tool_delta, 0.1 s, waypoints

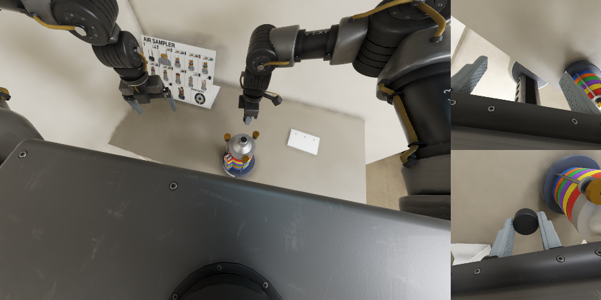R 93 525 374, 0 100 1, -6 1 -100, 35. L -245 434 348, 0 100 0, 99 0 10, 110. Base. Camera 751, 0 92 40, 100 0 0

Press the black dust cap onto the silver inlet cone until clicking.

R478546440499500500465 L500500500500500500500 B500500500
